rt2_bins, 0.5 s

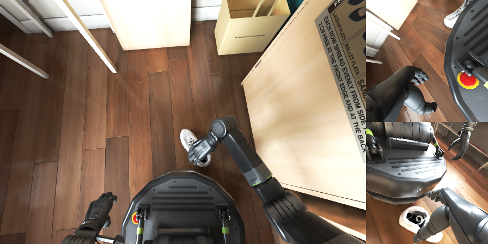R 334 -100 131, -12 -17 -98, -55 83 -8, 96, tips 15 -12 123, 21 106 124, 4 106 125, -13 107 122, -27 103 103. L 112 288 169, -33 12 -94, -94 1 33, 63, tips 15 -8 124, 21 -86 125, 4 -86 125, -13 -86 122, -27 -88 110. Base. Head 0 46. Camera 312 0 869, 23 0 -97, 0 -100 0

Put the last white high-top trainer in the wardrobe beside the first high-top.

0 132 136 118 128 130 128 0 128 128 128 128 128 128 128 128 128 128 128 128 128 128 128 128 128 128 128 128 128 87 128 128 128 128 128 128 128 128 128 128 128 128 128 128 128 128 128 128 128 128
